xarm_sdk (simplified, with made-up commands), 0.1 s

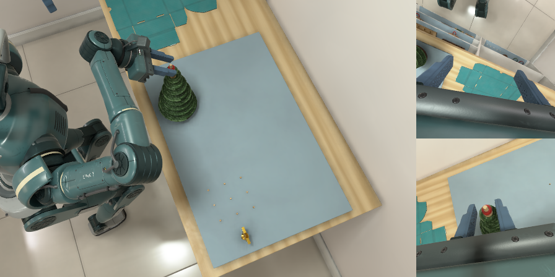R 464 -138 273, 70 -30 -65, -40 -92 0, 34. L 287 209 345, 0 0 -100, 0 100 0, 110. Base. Camera 259 -613 1116, 19 27 -94, 82 -58 0
right.set_servo_cartesian([463.7, -137.6, 273.0, -179.7, -49.8, -23.9])
right.set_gripper_position(259)
left.set_servo_cartesian([287.4, 209.1, 344.9, -180.0, 0.0, -180.0])
left.set_gripper_position(850)
base.move(0.0, 0.0, 0.0)

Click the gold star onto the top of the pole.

right.set_servo_cartesian([450.8, -133.4, 278.0, -179.7, -49.8, -23.9])
base.move(-0.2, 0.1, 0.0)
